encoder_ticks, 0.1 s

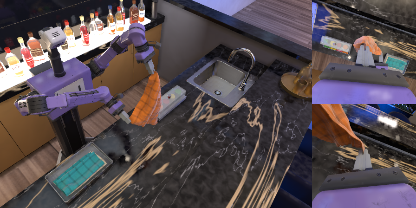R joints 131 5 68 101 41 78 53, 552 90 261, 87 11 -48, 32 -86 39, 2. L joints 147 21 69 46 62 133 -23, 561 250 537, 44 10 -89, 13 -99 -5, 2. Torso joints 803. Base. Camera 1121 -455 1261, -40 55 -73, 75 65 8
3537,2107,2825,3202,2512,2940,2647,2,3717,2292,2831,2570,2751,3565,1786,2,803,0,0,2048

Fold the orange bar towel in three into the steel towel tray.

3554,2154,2827,3180,2618,2909,2460,0,3693,2298,2823,2549,2758,3559,1756,0,803,0,0,2048
